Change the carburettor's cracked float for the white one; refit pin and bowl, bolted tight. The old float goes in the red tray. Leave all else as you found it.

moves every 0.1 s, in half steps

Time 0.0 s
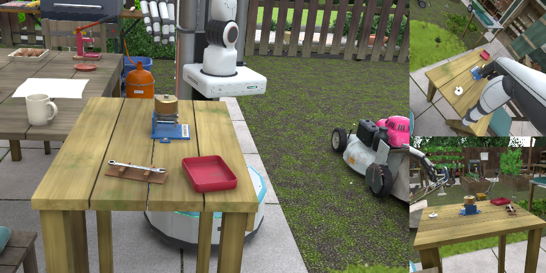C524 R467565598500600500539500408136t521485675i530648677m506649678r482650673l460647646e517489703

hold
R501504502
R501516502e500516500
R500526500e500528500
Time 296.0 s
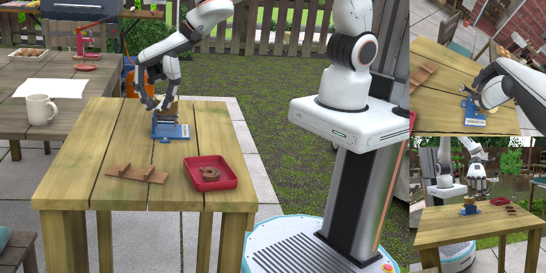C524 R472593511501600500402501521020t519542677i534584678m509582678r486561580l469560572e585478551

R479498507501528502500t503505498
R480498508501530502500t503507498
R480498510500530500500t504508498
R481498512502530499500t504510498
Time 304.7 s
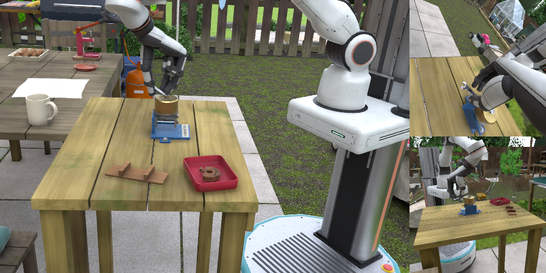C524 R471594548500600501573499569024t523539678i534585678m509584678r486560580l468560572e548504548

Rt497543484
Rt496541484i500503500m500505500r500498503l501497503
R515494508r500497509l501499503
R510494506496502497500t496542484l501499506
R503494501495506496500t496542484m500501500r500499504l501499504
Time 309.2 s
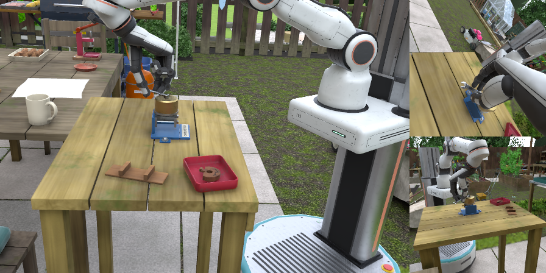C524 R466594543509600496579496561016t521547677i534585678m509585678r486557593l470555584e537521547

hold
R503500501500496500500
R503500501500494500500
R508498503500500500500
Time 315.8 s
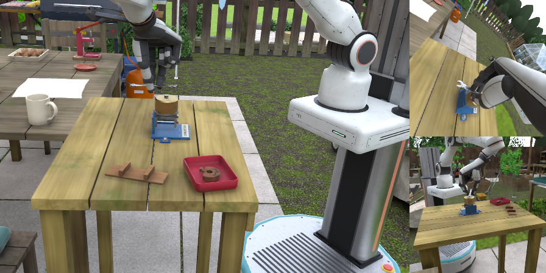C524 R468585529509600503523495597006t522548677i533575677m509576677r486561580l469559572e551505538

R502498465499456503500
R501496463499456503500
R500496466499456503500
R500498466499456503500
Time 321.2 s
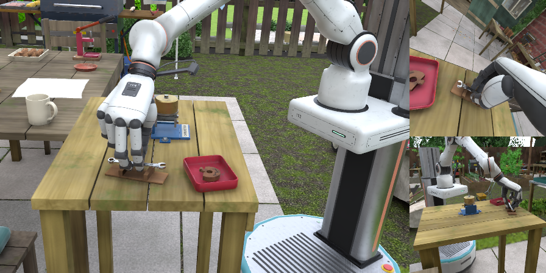C524 R466613463499600497474496403006t521548677i534575677m509577678r486561580l469559572e553502538

hold
R501500502500500500500
hold
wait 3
R502496499
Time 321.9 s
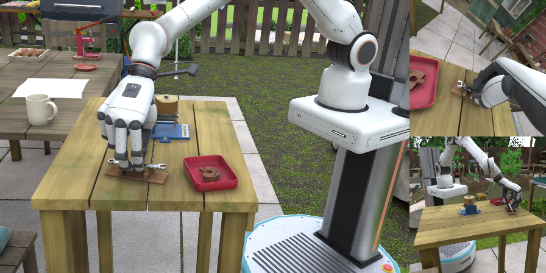C524 R466613464499600497474496403006t521548677i534575677m509577678r486561580l469559572e553503538

hold
hold
hold
R503500501
R503504501
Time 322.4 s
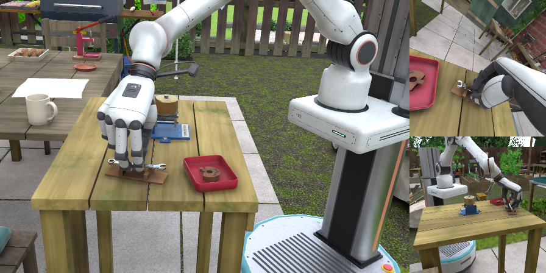C524 R466613463499600497474496403006t521548677i534575677m509577678r486561580l469559572e553503538

R501506502
R501504502
hold
hold
Rt501504499i499498499m500498499
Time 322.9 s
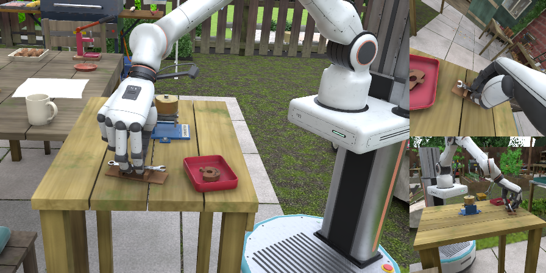C524 R466614463499600497474496403006t521548677i534575677m509577678r486561580l469559572e553503538

Rt499500500i500499500m500499500
Rt500499500i500501500m500501500
Rt500498500i500502500m500502500
Rt500498500i500503500m500503500
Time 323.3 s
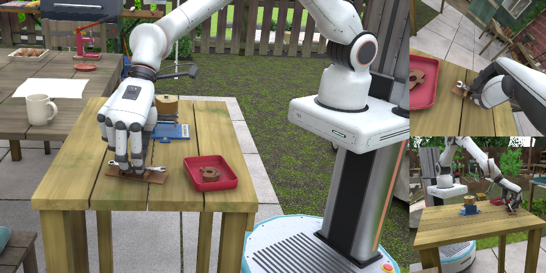C524 R466614463499600497474496403009t521546677i534576677m509578678r486561580l469559572e553503538

Rt500498500i500503500m500503500
Rt500493500i500512501m500512500r500497504l501498504
Rt500489500i500516501m500516500r500496505
Ri500516501m500515500r500498509l501498508
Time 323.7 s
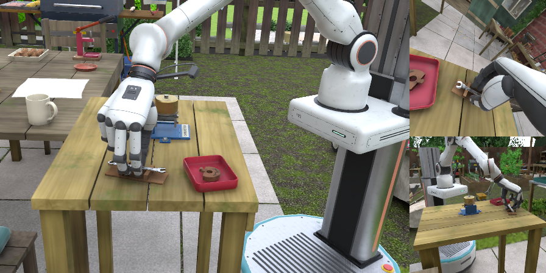C524 R466614463499600497474496403028t521539677i534587678m509589678r486558583l469557575e553503538

Rt500496500m500508500r500499506l501498507
Rl500500505
Rt500501500r500500503l500500502
Rr500500503l500500503
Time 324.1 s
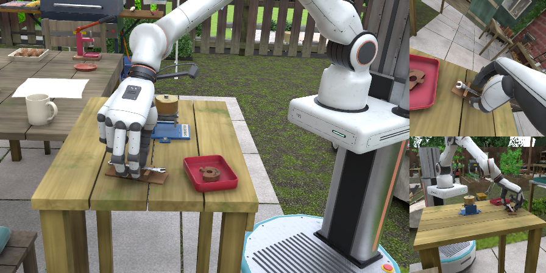C524 R466614463499600497474496403040t521535677i534596678m509597678r486557590l469556582e553503538

Rr500500503l501500502
Rr500500503l501500502
Rl501500501
R501496502
R501492502
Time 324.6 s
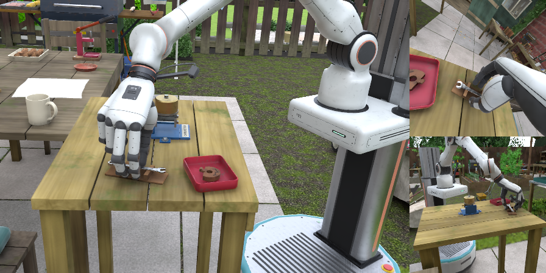C524 R466614463499600497474496403040t521535677i534597678m509597678r486557594l470556585e553503538

R502480504
R505464504
R511446508
R521432514
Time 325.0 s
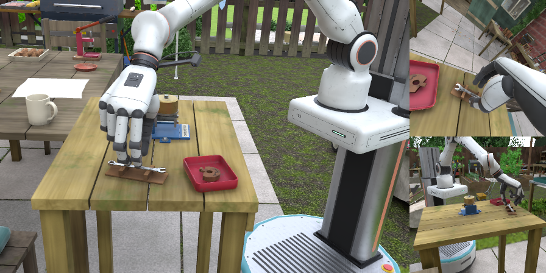C524 R467608464499600496474496403040t521535677i534597678m509597678r486557594l470556585e555500540

R529422521
R533424524
R528440519
R520458512
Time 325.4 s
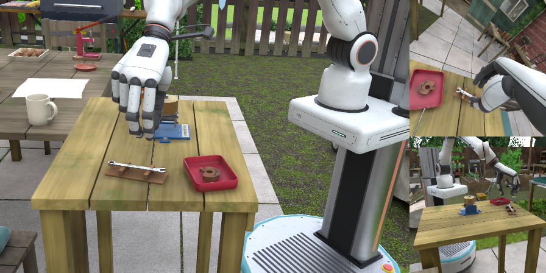C524 R473591468498600496474496404040t521535677i534597678m509597678r486557594l470556585e564490544

R511478508
hold
hold
hold
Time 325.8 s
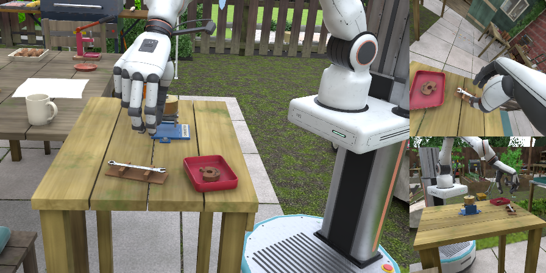C524 R474590469499600496474496403040t521535677i534597678m509597678r486557594l470556585e566489545

R501496502
hold
hold
hold
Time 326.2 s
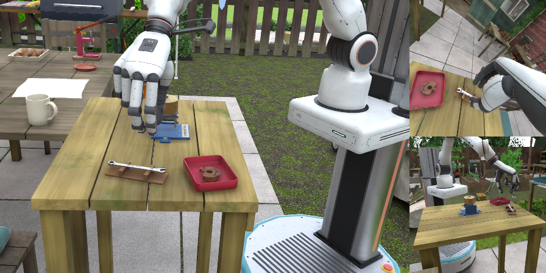C524 R474589469499600497474496403040t521535677i534597678m509597678r486557594l470556585e566489545

hold
hold
hold
hold
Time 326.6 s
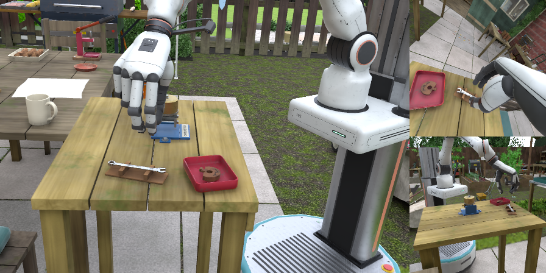C524 R474589469499600497474496403040t521535677i534597678m509597678r486557594l470556585e566489545

hold
hold
hold
hold
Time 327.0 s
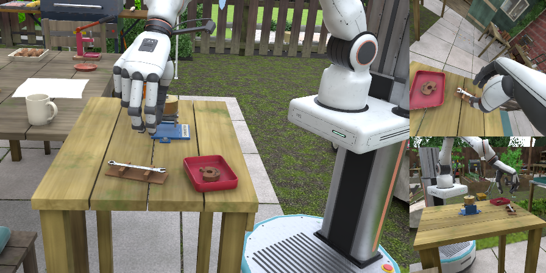C524 R474589469499600497474496403040t521535677i534597678m509597678r486557594l470556585e566489545

done
